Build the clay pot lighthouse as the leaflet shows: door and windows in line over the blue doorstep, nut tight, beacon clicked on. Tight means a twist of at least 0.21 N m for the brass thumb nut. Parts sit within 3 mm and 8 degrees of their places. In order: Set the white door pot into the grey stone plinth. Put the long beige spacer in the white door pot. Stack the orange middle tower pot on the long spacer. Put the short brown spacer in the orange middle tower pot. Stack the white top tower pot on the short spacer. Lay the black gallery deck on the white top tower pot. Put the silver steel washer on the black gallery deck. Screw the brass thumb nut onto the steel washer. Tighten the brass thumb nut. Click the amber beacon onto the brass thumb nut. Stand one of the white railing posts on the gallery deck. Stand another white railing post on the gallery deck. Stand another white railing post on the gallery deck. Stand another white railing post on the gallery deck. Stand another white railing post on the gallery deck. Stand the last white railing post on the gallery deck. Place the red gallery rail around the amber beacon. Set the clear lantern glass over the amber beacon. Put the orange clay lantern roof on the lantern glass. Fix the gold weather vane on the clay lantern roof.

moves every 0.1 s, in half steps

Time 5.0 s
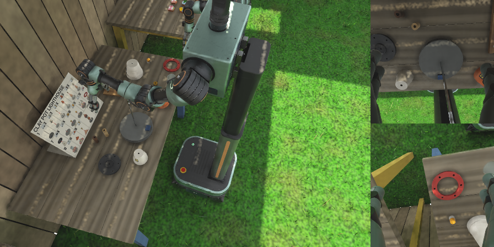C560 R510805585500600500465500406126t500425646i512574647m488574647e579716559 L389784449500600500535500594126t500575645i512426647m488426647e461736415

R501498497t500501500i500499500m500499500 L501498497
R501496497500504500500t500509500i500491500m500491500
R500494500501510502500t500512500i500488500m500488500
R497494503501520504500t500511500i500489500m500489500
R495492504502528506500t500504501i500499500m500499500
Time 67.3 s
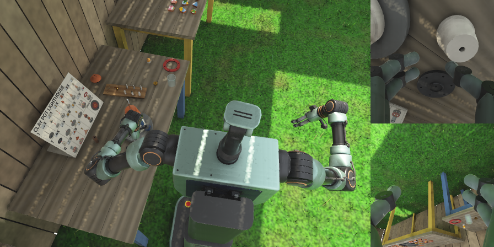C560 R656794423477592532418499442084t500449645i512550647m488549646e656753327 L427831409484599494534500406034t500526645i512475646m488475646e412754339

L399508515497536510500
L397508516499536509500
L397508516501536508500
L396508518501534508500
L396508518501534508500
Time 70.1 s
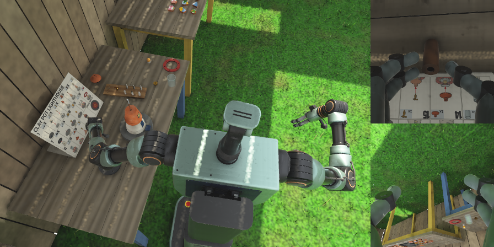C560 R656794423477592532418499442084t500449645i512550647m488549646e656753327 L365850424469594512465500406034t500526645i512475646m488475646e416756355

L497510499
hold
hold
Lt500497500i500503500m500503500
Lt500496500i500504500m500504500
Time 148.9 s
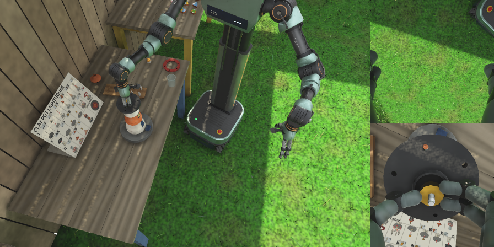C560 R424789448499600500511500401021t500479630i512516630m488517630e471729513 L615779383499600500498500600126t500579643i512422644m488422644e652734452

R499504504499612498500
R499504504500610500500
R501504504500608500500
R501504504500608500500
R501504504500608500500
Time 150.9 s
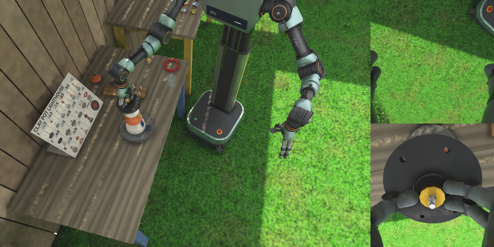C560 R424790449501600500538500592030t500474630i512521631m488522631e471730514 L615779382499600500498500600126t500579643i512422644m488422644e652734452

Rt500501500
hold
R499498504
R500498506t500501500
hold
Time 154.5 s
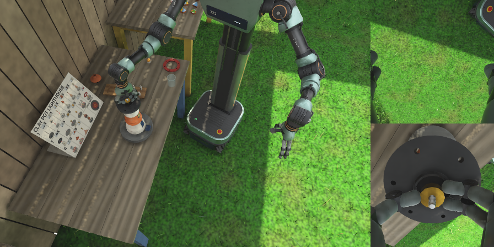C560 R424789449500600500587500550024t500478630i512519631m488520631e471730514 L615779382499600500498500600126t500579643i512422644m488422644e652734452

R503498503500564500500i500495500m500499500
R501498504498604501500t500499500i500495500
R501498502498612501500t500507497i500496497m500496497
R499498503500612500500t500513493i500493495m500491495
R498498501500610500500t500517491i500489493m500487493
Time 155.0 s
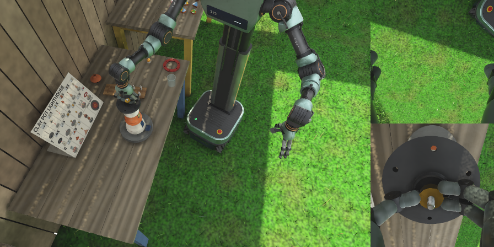C560 R425790449500600500597500477021t500478629i512515630m488517630e471730514 L615779383499600500498500600126t500579643i512422644m488422644e652734452

R498496501500612500500t500514493m500487494
R498496501500614500500t500515492i500487493m500485493
R496496501500612500500
R497496503498614501500t500515492m500485493
R497498503498612501500
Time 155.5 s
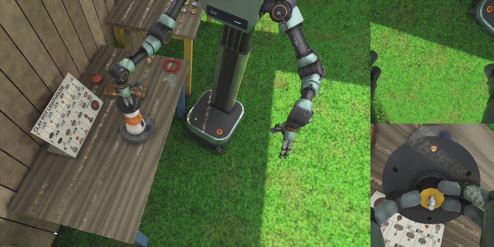C560 R425790448500600500528500404020t500479629i512515631m488517631e471730514 L615779382499600500498500600126t500579643i512422644m488422644e652734452

R495498504500610500500
R496498506500610500500
R496498506500612500500
R496498508500612500500
R496498508500614500500
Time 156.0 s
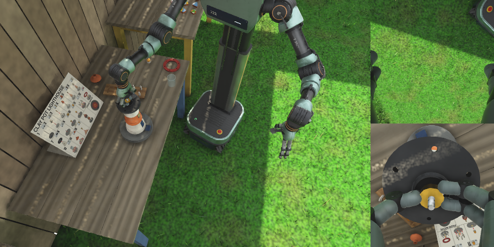C560 R424790448500600500432500426020t500479629i512515631m488517631e471730514 L615780382499600500498500600126t500579643i512422644m488422644e652734452

R498498507500612500500
R499498509500610500500
R499498509500612500500
R499498509499612498500
R501498508499610498500
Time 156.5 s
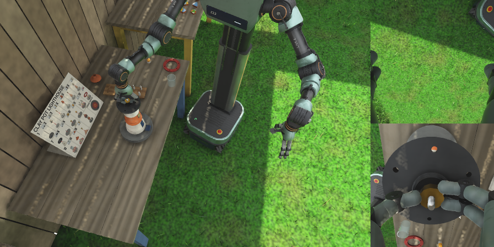C560 R424790448500600500403500522020t500479629i512515631m488517631e471729514 L615780382499600500498500600126t500579643i512422644m488422644e652734453

R501498508500610500500
R503498508500612500500
R503498508500610500500t500512494i500490494m500489494
R503498508500612500500t500504498i500496498m500496498
R505498507500612500500t500499500i500501500m500501500
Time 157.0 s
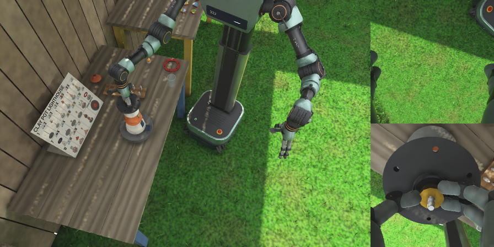C560 R424790449500600500469500595020t500479629i512515631m488517631e471730514 L615779382499600500498500600126t500579643i512422644m488422644e652734453

R504498505500614500500t500498500i500502500m500502500
R504498505499602498500t500497500i500504500m500504500
R501498504499564498500t500496500i500505500m500504500
R501498504500522500500t500496500m500504500
hold
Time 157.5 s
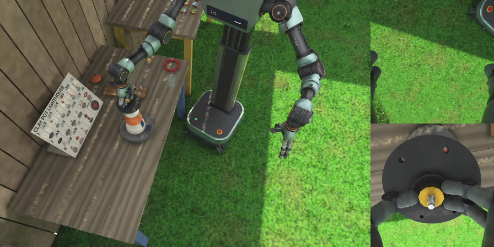C560 R424790449500600500539500592029t500474629i512519631m488522631e471730514 L615779383499600500498500600126t500579643i512422644m488422644e652734453

Rt500501500i500504500
R499498504500492500500
R499498504500454500500t500503500
R499498504498412501500
R501498502498392501500
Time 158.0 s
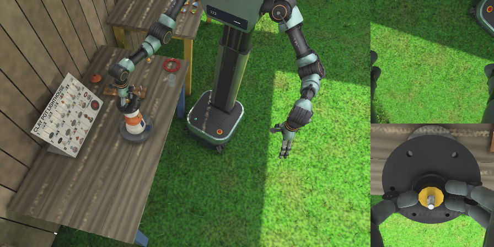C560 R424790449500600500516500599031t500475629i512523631m488523631e471730514 L615779382499600500498500600126t500579643i512422644m488422644e652734452

R501498502500390500500
R499496503500390500500
R499498504500386500500
R499498504500388500500
R501498504500388500500
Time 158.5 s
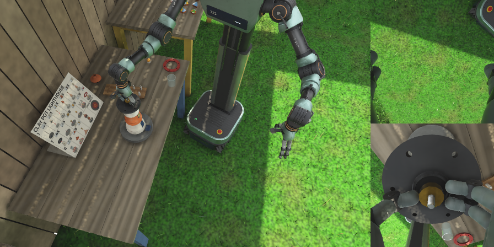C560 R424790449500600500417500556030t500476629i512523631m488523631e471730514 L615779382499600500498500600126t500579643i512422644m488422644e652734452

R501498504500388500500
R499498504500388500500
R499498503500390500500
R501498502500390500500
R501498504500390500500
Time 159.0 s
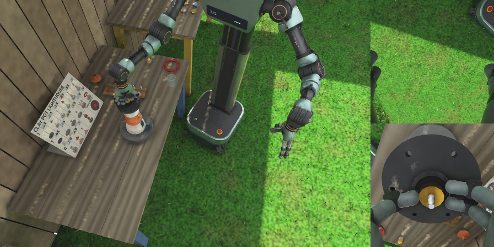C560 R424790449500600500410500457030t500476629i512523631m488523631e471729513 L615779382499600500498500600126t500579643i512422644m488422644e652734452

R501498504499388498500
R501498504499388498500
R501498504500390500500
R501498504500388500500
R501498504500390500500
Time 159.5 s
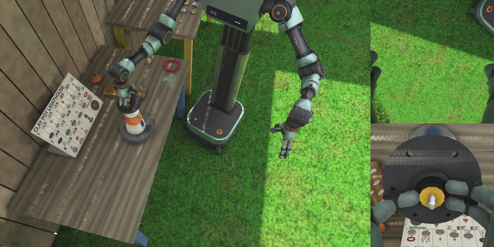C560 R424790449500600500492500400030t500476629i512523631m488523631e471729513 L615779382499600500498500600126t500579643i512422644m488422644e652734452

R499498504500388500500
R499498504500386500500
R501498504500392500500
R501498504500388500500
R501498504500388500500
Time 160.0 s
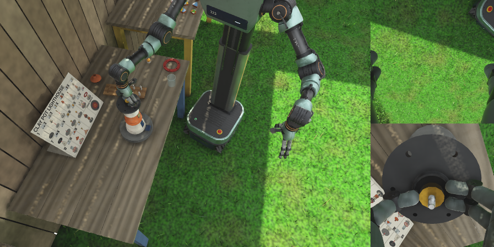C560 R424790449500600500582500443030t500476629i512523631m488523631e471730513 L615779382499600500498500600126t500579643i512422644m488422644e652734452

R501498504500390500500
R502498506500388500500
R500498506500388500500t500504500i500495500m500496500
R499498504499390498500t500505500m500495500
R501496502499402498500t500499500i500494500m500495500
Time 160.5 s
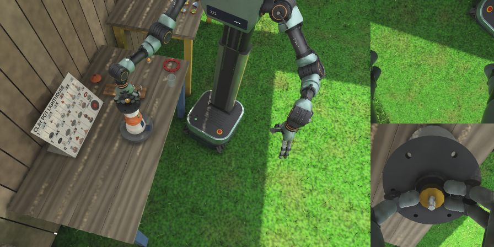C560 R424790449500600500591500541026t500477630i512520631m488521631e471730514 L615779383499600500498500600126t500579643i512422644m488422644e652734452

R501498504500480500500t500499500i500494500m500495500
R501498504500564500500i500494500m500495500
R501498504500604500500i500500499m500495500
R501498502498612501500t500506497i500496497m500496497
R499498503501614502500t500513494i500492495m500492495
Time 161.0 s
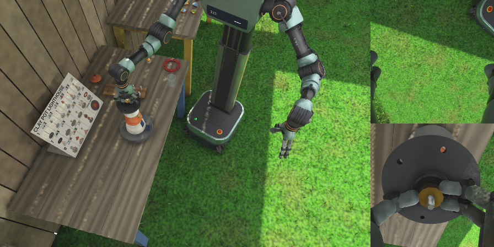C560 R425790449500600500600500498023t500476630i512516631m488516631e471730514 L615779383499600500498500600126t500579643i512422644m488422644e652734452

R499498503500614500500t500517491i500487493m500489493
R499496503500612500500
R499496503500612500500t500516491i500485493m500488493
R501496502500614500500t500515492m500487494
R499494503498614501500
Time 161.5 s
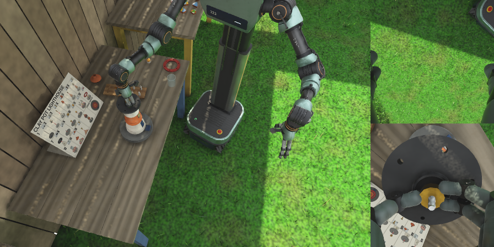C560 R424790449500600501549500413019t500479629i512515630m488515630e471729513 L615779382499600500498500600126t500579643i512422644m488422644e652734452

R499496503498612501500
R499496503500612500500
R499496504500612500500
R499496504500612500500
R499496504500610500500
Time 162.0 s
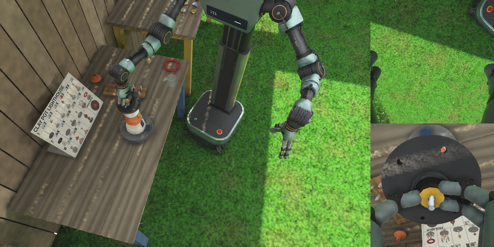C560 R424790448500600500457500409019t500479629i512515630m488515630e471729513 L615779382499600500498500600126t500579643i512422644m488422644e652734453

R499496504500610500500
R499496504500612500500
R500496506500610500500
R500496506498610501500
R500496506498614501500
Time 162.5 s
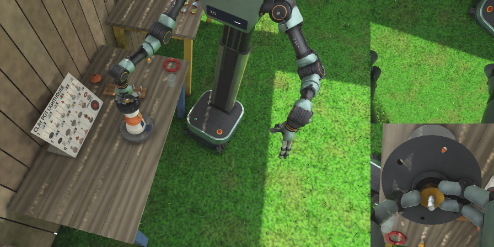C560 R424790448500600500400500501019t500479629i512515630m488515630e471730514 L615779382499600500498500600126t500579643i512422644m488422644e652734453

R500496506500610500500
R500496506500612500500
R502496506500610500500
R502496506500612500500t500512494i500490495m500491495
R502496506500610500500t500504498i500496498m500497498
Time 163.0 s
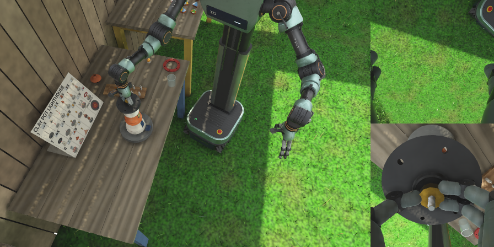C560 R424790449500600501451500587019t500479629i512515630m488515631e471730514 L615779382499600500498500600126t500579643i512422644m488422644e652734453

R502496506498610501500t500499500i500501500m500501500
R502496506498612501500t500498500i500502500m500502500
R501496504500602500500t500497500i500503500m500503500
R501498504500566500500t500496500i500504500m500504500
R501498504500524500500i500506500m500506500
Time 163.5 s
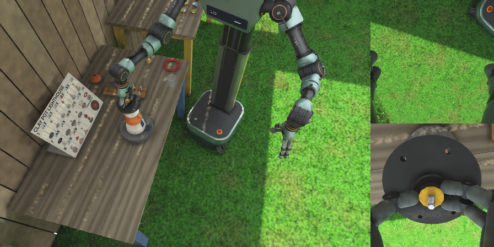C560 R424790449500600500537500593026t500475630i512519631m488518631e471730514 L615779383499600500498500600126t500579643i512422644m488422644e652734453

Rt500499500
Rt500502500i500503500
hold
hold
hold
R501498502
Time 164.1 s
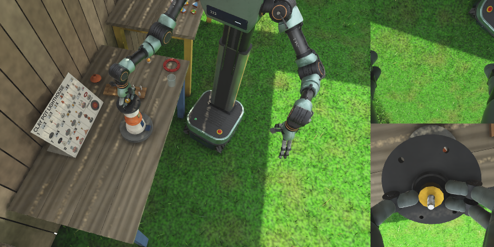C560 R424790449500600500539500592031t500475630i512523631m488523631e471730514 L615779382499600500498500600126t500579643i512422644m488422644e652734452

Rt500501500
R501498504
hold
hold
R499498504500454500500
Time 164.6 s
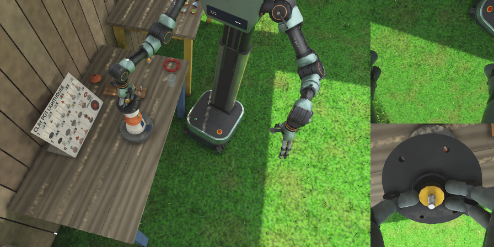C560 R424790449500600500535500594030t500476630i512523631m488523631e471730514 L615779382499600500498500600126t500579643i512422644m488422644e652734452

R499498504500408500500
R499496504500390500500
R499496504499388498500
R499498504499390498500
R499498503500388500500
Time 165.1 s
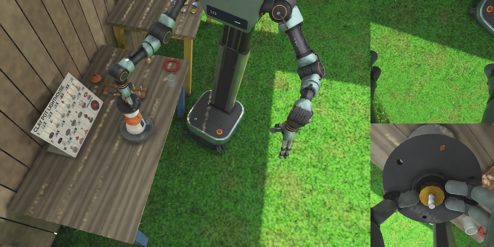C560 R424790449501600500437500578030t500476630i512523631m488523631e471729514 L615779382499600500498500600126t500579643i512422644m488422644e652734452

R499498503500390500500
R501498502498390501500
R501498504498390501500
R501498504500388500500
R501498504500390500500
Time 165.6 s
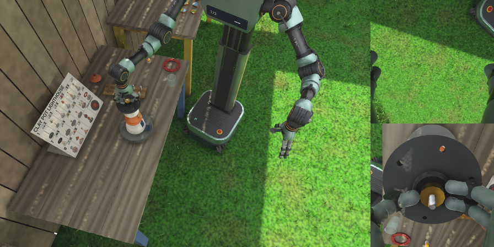C560 R424790449500600500401500486030t500476630i512523631m488523631e471729513 L615779382499600500498500600126t500579643i512422644m488422644e652734452

R501498504500390500500
R501498504500388500500
R501498502500388500500
R501498502500390500500
R501498504500388500500
